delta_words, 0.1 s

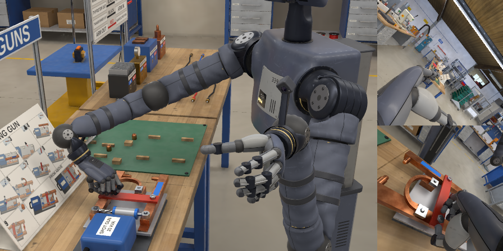R -259 819 1310, 0 100 -1, 97 -1 -26, 15, tips 17 26 106, 17 68 107, 6 44 74, -10 40 66, -21 39 59. L 52 371 690, -92 -3 -40, -40 11 91, 96, tips 15 12 123, 21 -106 124, 4 -106 125, -13 -107 122, -28 -104 102. Base. Camera 872, 0 41 91, 100 1 0

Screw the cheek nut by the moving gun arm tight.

R right 1 up 1 away 1 tipaway 1 ccw 26 close 7t500505500i500495500m500500500r500500500l500500500 L right 0 tipaway 0 B500500500
